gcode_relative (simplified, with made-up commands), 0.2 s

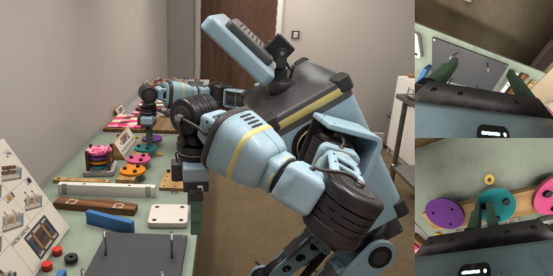R 531 -498 51, -1 0 -100, 14 99 0, 12. L 401 384 202, 0 0 -100, 0 100 0, 110. Base. Camera 448 1101 604, -10 -94 -32, -100 10 2

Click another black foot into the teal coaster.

T1 G91 G1 X0.0 Y0.0 Z0.0 A0.0 B0.0 C0.0 S0.0
